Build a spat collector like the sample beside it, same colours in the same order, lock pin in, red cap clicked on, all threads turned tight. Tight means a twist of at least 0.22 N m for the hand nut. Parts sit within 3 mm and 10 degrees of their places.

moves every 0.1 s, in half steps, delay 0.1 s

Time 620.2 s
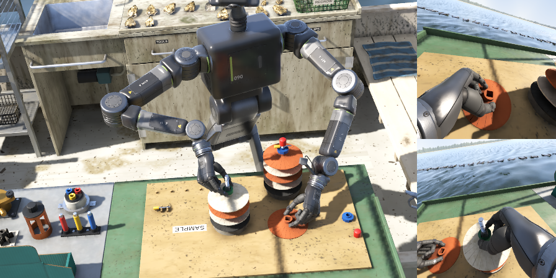C539 R489835600562574475462500407017t516524624i515567626m507544566r490541559l479541553e395791663 L540870595426565486482500598024t515480624i515426625m507457575r490459566l479461560e601797684

Rt500503499i500497499 Lt499495500i500504500
Rt499500500i500500501
Rt500499500i500501500 Li500504500
R500498502t500498500i500501500 Lt500495500i500505500
Rt500497500i500502499 Lt500495500
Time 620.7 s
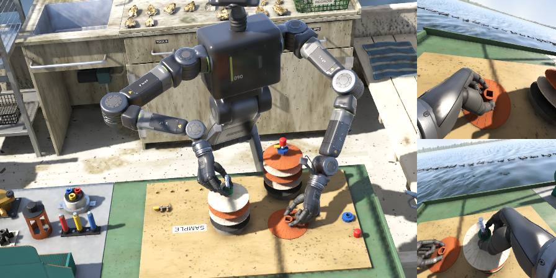C539 R489835600562574475462500407019t516523624i515569626m507544566r490541559l479541553e395791663 L540870595426565486482500598019t515477625i515429625m507457575r490459566l479461560e601797684

Rt500497500i500503500 Li500505500
Rt500492500i500510499m500500503r500500502l500500502 Lt499495500i500505500
Rt500494500i500508500m500499505r500499505l500499504 Lt499499500i500506500
Rt500497500m500500506 Li500506500
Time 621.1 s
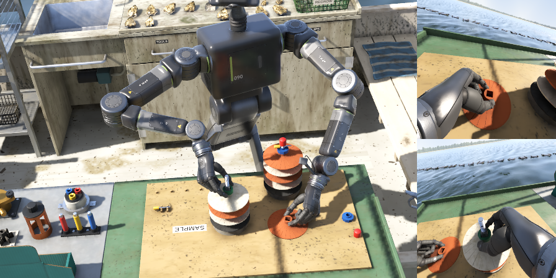C539 R489836600562574475462500407027t516517624i515575626m507544568r490541560l478541554e395791663 L540870595426565486482500598014t516474625i515432626m507457575r490459566l479461560e601797684

Rr500499504l501498503 Lt499495499i500504499m500500499
Rm500500503r500500502l501499502 Lt500488497i501508497m500500498r500500498l500500498
Rr500500502l500500502 Lt501482495i502512496m500500497r500500497l501500497
R495492505 L501494504t501482495i502514496m500500497
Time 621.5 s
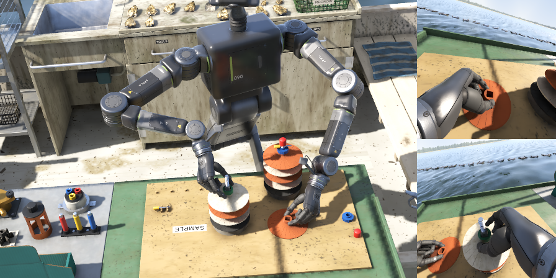C539 R489835600562574475462500407030t516516624i515578626m507544573r490540565l479539558e395791663 L540870595426565486482500598013t516473625i515434625m507457573r490459565l478461559e601797684

R482486512l500500501 L501484504t500484496m500500497r500500497l501499497
R466474516500502500500 L500462502500498500500t500487497i501513497m500500497r500500497
R455460519500506498500 L496436501t500492498i500508498m500500497l500500498
R450440513498512498500 L490416502500496500500t501494498i500507498m500500497r500500497l500500498
